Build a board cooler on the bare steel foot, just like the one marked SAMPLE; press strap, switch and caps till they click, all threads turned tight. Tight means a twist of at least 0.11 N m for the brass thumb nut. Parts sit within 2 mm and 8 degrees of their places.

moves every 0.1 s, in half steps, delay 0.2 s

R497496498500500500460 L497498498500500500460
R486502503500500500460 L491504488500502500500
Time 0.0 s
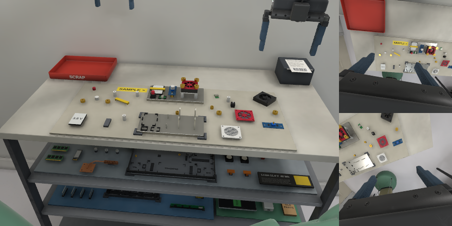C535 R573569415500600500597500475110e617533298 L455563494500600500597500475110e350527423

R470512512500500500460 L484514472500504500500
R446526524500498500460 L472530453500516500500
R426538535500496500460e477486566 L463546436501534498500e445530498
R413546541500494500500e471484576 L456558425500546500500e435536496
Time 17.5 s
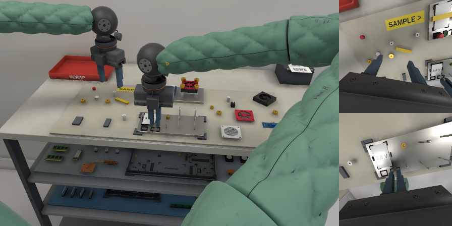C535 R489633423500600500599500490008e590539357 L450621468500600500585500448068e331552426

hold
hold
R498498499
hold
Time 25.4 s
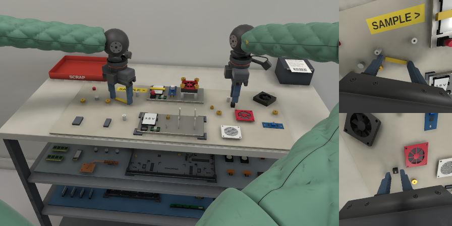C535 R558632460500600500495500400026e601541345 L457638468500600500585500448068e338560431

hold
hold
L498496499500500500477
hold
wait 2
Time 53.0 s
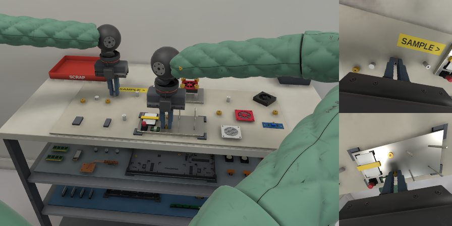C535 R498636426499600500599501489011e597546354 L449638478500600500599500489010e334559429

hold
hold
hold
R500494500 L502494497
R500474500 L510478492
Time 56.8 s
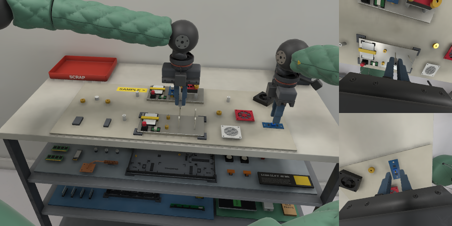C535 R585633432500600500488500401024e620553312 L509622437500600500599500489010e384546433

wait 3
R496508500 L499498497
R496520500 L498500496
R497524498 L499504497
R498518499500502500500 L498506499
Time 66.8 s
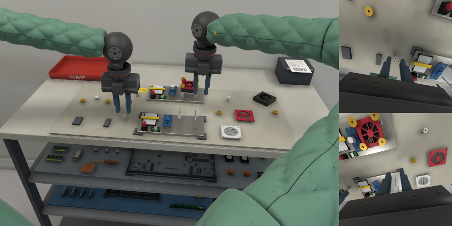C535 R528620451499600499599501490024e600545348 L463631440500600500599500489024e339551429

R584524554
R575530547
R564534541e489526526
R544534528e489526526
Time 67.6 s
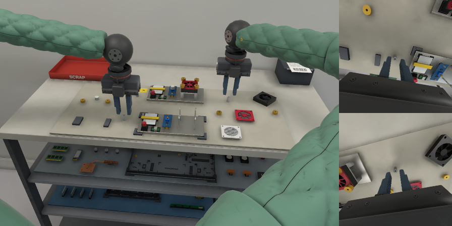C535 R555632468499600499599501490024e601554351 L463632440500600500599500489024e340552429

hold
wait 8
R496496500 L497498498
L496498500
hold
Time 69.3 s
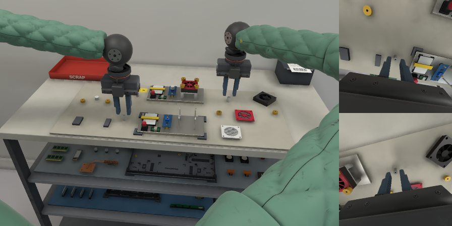C535 R555633468500600500599500490024e601554351 L463632440500600500599500489024e339552429

R498514499 L498516499
R498508499 L498508499
R498504496 L498504499
hold
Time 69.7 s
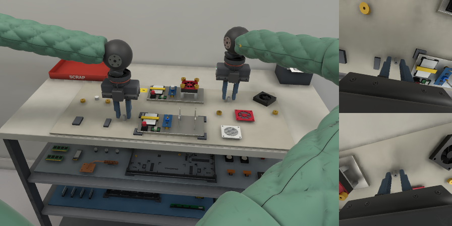C535 R555637468500600500599500490024e601556352 L463637440500600500599500489024e339554430

R498498499
hold
hold
L499498497500500500476
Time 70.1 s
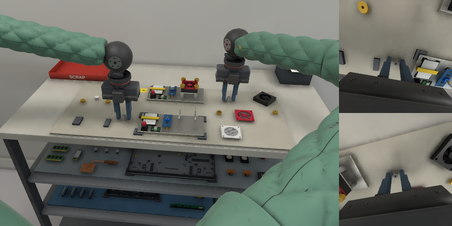C535 R555638468500600500599500490024e601557352 L463638440500600500599500489024e340555430

hold
hold
hold
hold
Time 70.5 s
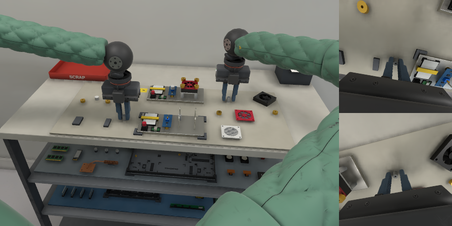C535 R555638468500600500599500490024e601557352 L463638440500600500599500489010e340555430

hold
L508478495e517492503
L521458492
L551442481
L575442472
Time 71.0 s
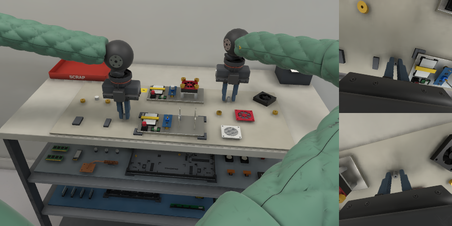C535 R555638468500600500599500490024e601557352 L464635440500600500599500489010e340554430

L592444466e597476513
L597452467e601476511
L598458465e602484509
L598464465e605492507
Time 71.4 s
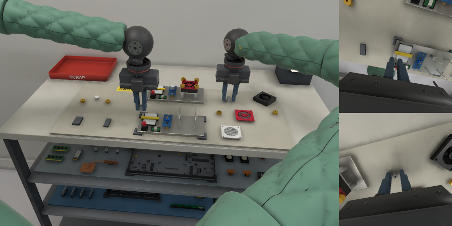C535 R555638468499600500599500490024e601557352 L481624434499600500599501489010e354547431

L589476467e597500504
L580488471e590504502
L557500478
L530510488
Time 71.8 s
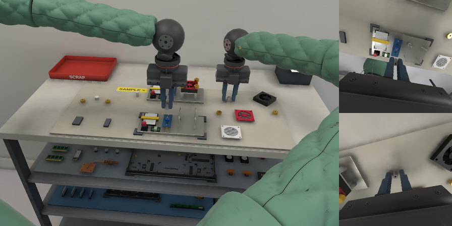C535 R555638468500600500599500490024e601557352 L501618427499600500599501489010e374543432

L510514494
L501512498
L499508497
L499504497
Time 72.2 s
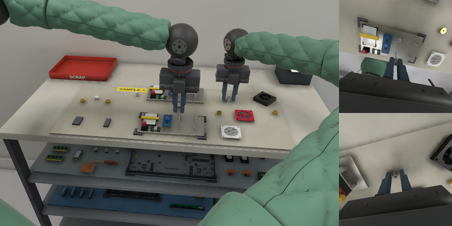C535 R555638468500600500599500490024e601557352 L508621425500600500599500489010e383543432

hold
hold
hold
hold
hold
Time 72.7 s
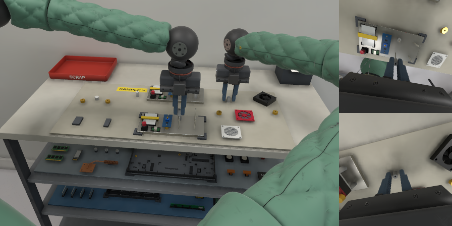C535 R555638468500600500599500490024e601557352 L508622425500600500599500489010e383544432

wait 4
L497502498
L497506498
L498506496
L499502497
L498502499
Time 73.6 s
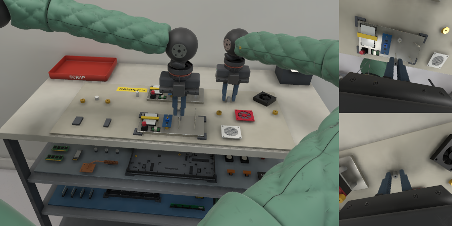C535 R555638468500600500599500490024e601557352 L508623425500600500599500489010e383545433

L497504498
hold
hold
hold
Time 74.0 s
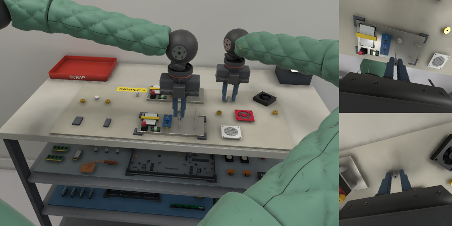C535 R555638468500600500599500490024e601557352 L508624425500600500599500489010e383546433

R497496498500500500476 L497506498
L497518498
L497528498
L497534498
L497538498e515528506
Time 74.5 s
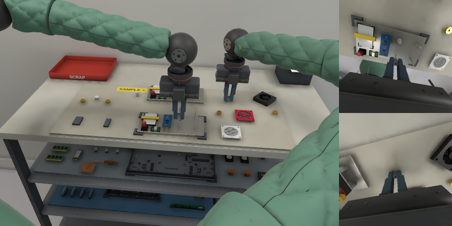C535 R555638468499600500599501490010e601557352 L508627425500600500599500489010e383547433

L497536498
L497524498
L497510498
hold
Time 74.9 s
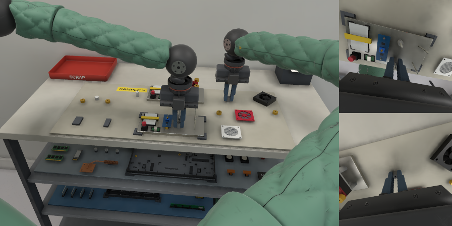C535 R555638468499600500599501490011e601557352 L508635425500600500599500489010e384550434

hold
L497498498500500500510
L497498498500500500508
hold
hold
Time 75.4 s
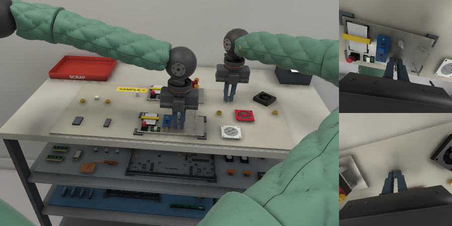C535 R555638468499600500599501490011e601557352 L508636425500600500599500489010e385551434

L498494499
L499474497
L498452499
L498436499e501478494
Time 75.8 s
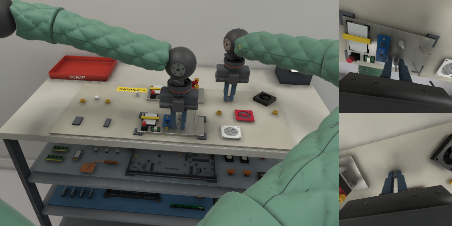C535 R555638468499600500599501490011e601557352 L507636425500600500599500489018e385551434

L495430504e500474493
L481440524
R497494498 L462458548
R491478492 L446476571
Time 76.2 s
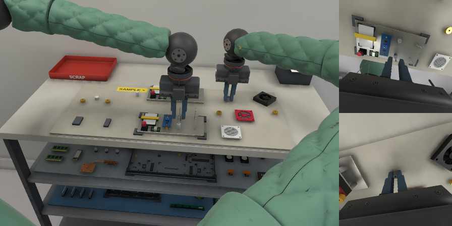C535 R555638468499600500599501490011e601557352 L507624425500600500599500489018e383545433

R481460482 L436488585
R461446460 L434496588e449520504
R441440442 L433502590e454520503
R431442431e501472487 L435506587e459526503
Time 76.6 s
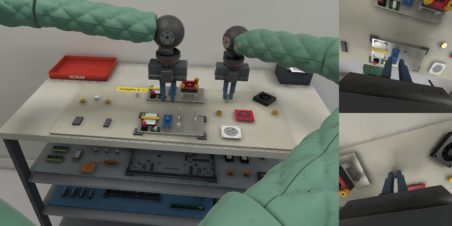C535 R553634467499600500599501490011e601555351 L498619439500600500599500489018e372545433

R426450428e500474488 L434516588e462532505
R423458426e501480491 L435522589e467534504
R421466425e499484495 L436528588e474536505
R426476428e497488498 L443536576
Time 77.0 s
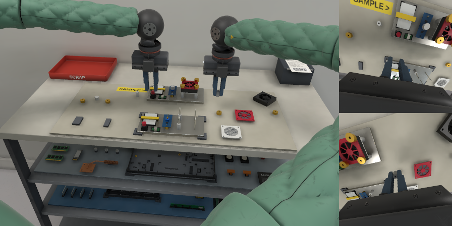C535 R540623453500600501599500490011e603548345 L484620458500600500599500489018e360548433

R433486437e495492504 L452538562
R454500456 L471534536
R473510475 L485528517
R488516488 L494516506
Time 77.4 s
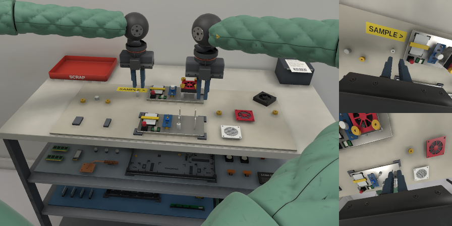C535 R525618439500600500599500490011e604543341 L472628475500600499599500489018e353554433

R496512495
R497506498
R497502498
hold
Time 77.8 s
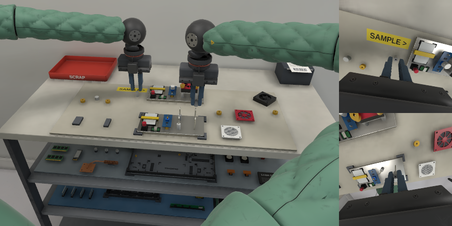C535 R522622436499600500599501490011e604545342 L470632478500600500599500489018e353557434

R498498499
hold
hold
hold
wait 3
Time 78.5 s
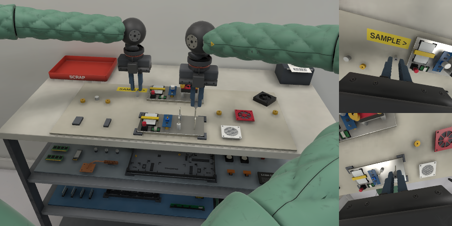C535 R521622436499600500599501490011e604545342 L470632477500600500599500489018e353557434

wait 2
R498498499 L498508499500498500506
R498500499 L498520499
R497504498 L498522499
R497506498 L498518499
L498510499
R498500499 L498504499
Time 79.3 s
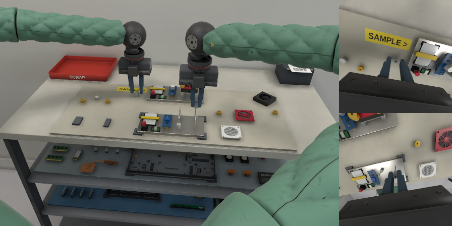C535 R521623436499600500599501490011e604545342 L470636478500600500600500490024e353559434

R498500499
R498502499
hold
hold
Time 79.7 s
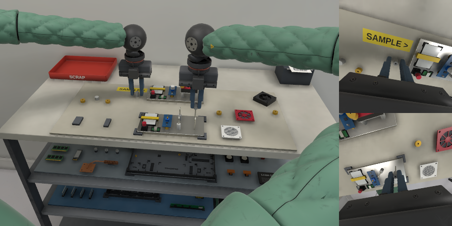C535 R521624436499600500599501490011e604546342 L471638478500600500600500490024e353560434

hold
R497508498 L499498497500500500476
R497518498
R498528499 L498498499
R498532499e495518516
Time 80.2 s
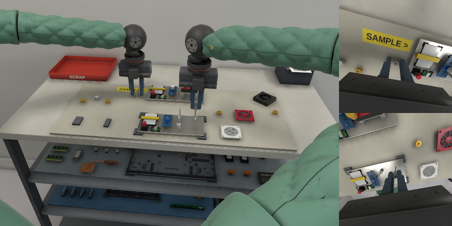C535 R521625436499600500599501490011e604546343 L471638478500600500600500490020e353560434

R498536499e492514518 L497496498
R498534499e493520519
R497522498e494518518
R498510499
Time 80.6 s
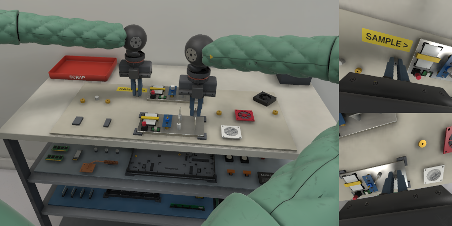C535 R521633436499600500599501490011e604549344 L471638478500600500600500490010e353560434

R498500499
hold
hold
R498500499500500500510
R498500499500500500507
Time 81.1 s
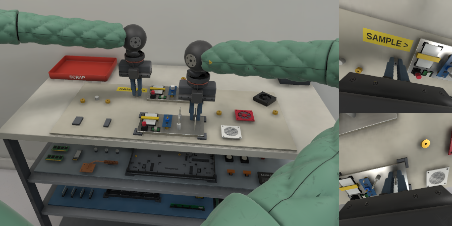C535 R521636436499600500599500490011e604550345 L470638478500600500600500490010e353560434

hold
hold
R498484496 L500486496
R498464496 L505470491
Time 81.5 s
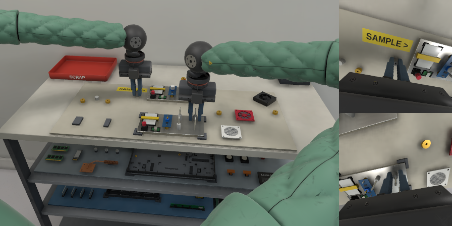C535 R521636436499600500599501490018e604550345 L471638478500600500600500490010e353560434

R498444499 L518452478e519484500
R498432499 L534442458e531474500
R510432494 L552444440e544474500
R533444487 L561452432e552482503
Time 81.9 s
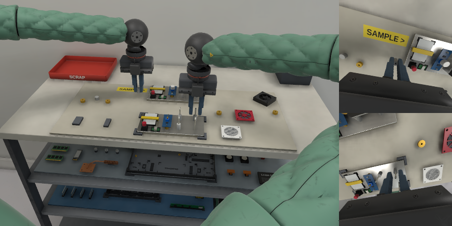C535 R521628436499600500599501490018e604548343 L473631475500600500600500490010e354557434

R562456481 L564460427e556486503
R584466476 L564464427e559486502
R597476469 L566470425e563490503
R600482469 L567474423e566492502
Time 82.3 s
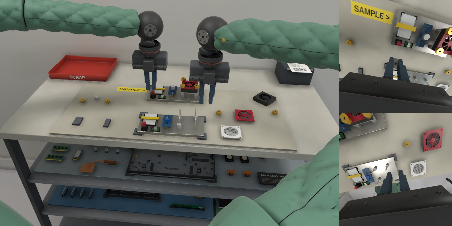C535 R531618433499600500599501490018e608545336 L486622460500600500600500490010e363550433

R600488469 L567478423e567492500
R598494468 L566482425e568494499
R600498469 L566486425e573500499
R603502468 L569490423e576500497
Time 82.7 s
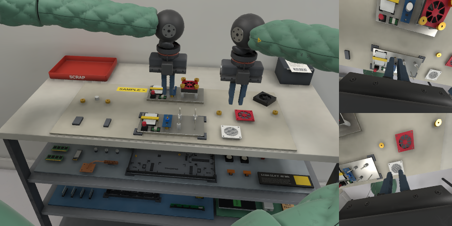C535 R553615427499600500599501490018e616548320 L501617444499600500600501490010e374545433

R595508470 L563498428e575502496
R583516475 L554506437
R562520481 L540512452
R535522488 L524518472
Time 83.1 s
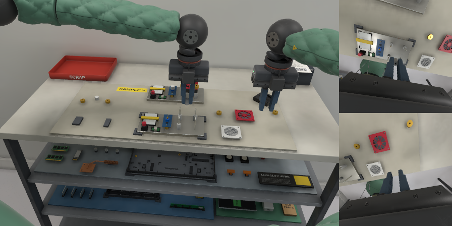C535 R574617420499600500599501490018e622554305 L515616429499600500600501490010e388543432

R513516494 L508518486
L499514495
L497508498
L498504499
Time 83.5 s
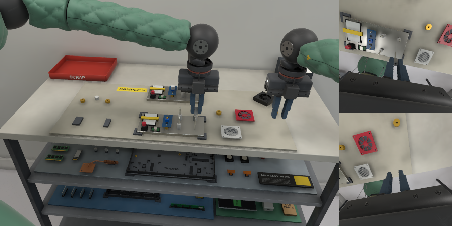C535 R581621418499600500599501490018e625558300 L520620424500600500600500490010e395545431

L498502499
hold
hold
hold
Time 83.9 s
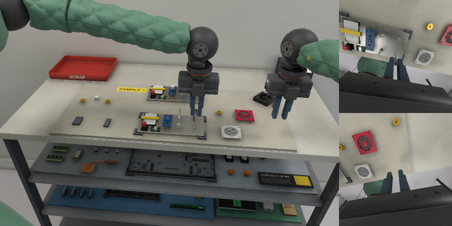C535 R581621418499600500599501490018e625558299 L520622423500600500600500490010e396546432

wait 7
L499498497
L498500496501502498500
L498502496
L497504498
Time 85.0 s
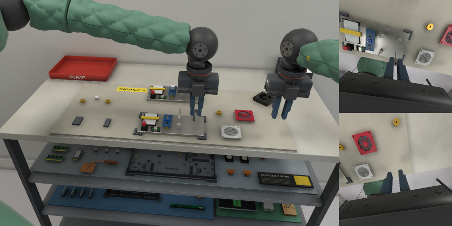C535 R581621418499600500599501490018e625558299 L520622423500600500600500490010e395546432

L498504499
L498502499
L499500497
L498502496
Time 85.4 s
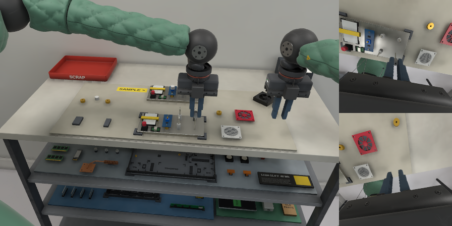C535 R581621418499600500599501490018e625558299 L520623423500600500599500489010e395546432

hold
hold
hold
L498506499
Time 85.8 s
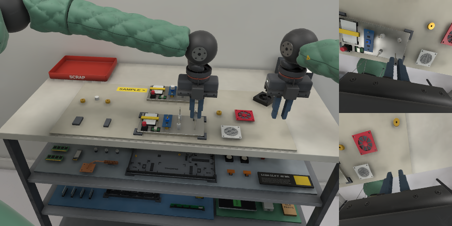C535 R581621418499600500599501490018e625558299 L520624423500600500599500489010e395547432

L498516499e515516502
L498528499e517520503
L498534496
L498538496
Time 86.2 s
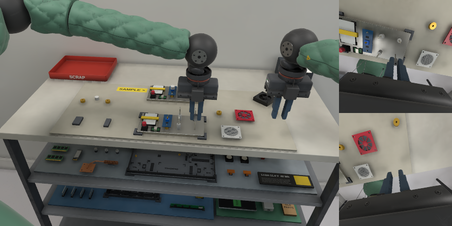C535 R581621418499600500599501490018e625558299 L520627423500600500599500489010e396547432

L498534499
L498522499
L498508499
L498500496
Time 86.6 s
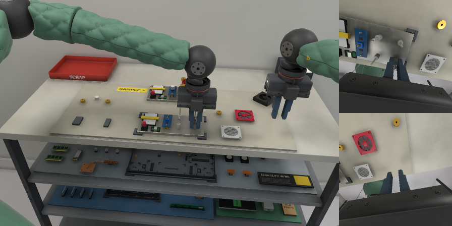C535 R581621418499600500599501490018e625558299 L520635423500600500599500489010e397551433

hold
hold
R498496499500500500540 L498498499500500500516
R498496499500500500540
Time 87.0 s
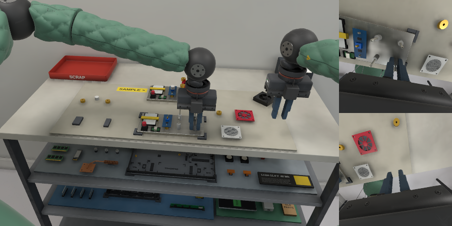C535 R581621418499600500599501490018e625558299 L520636423500600500599500489010e397552433

R497496498501500498540
R497498498501500498540
R498496499500500500520
R498496499
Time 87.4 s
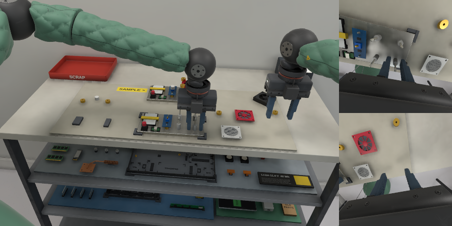C535 R581621418500600500599500490061e625558299 L520636423500600500599500489026e397552433

L498492499
L498474496
R496494500 L497452498
R482484499e494490518 L497436498e504476493
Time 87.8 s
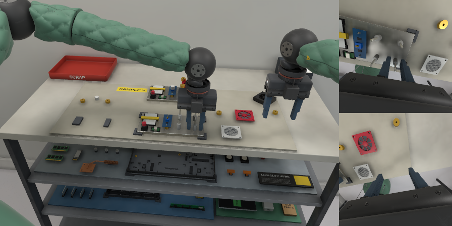C535 R581621418500600500599500490070e625558299 L520635423500600500599500489026e397552433

R465478500e492484525 L493432500e501472491
R434486505e487484541 L471436513
R409502509e482486557 L445454530
R396520510e480488565 L420466545
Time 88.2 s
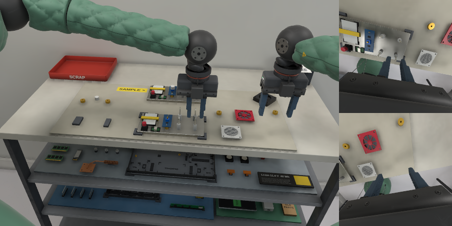C535 R576619419500600500599500490070e624556301 L519622423500600500599500489026e395546432

R402532509e480496565 L408480550
R415544506e482506561 L402488551
R435548503e484510554 L402494551
R462542501 L402498551
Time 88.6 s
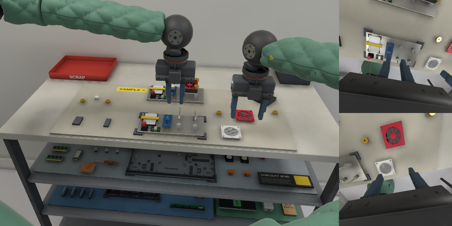C535 R556624421500600500599500490070e620553312 L502617433501600500599499489026e379543432

R481530500 L400498555
R491514499 L399504552e420522494
L399506552e422518491
L402508551e424522490
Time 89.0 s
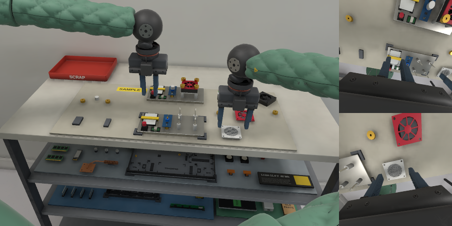C535 R549633422500600500599500490070e619555318 L482617445501600500599499489026e359545432

L402510551e427526489
L401516553e433528488
L401518553e434530486
L405522551e441530486
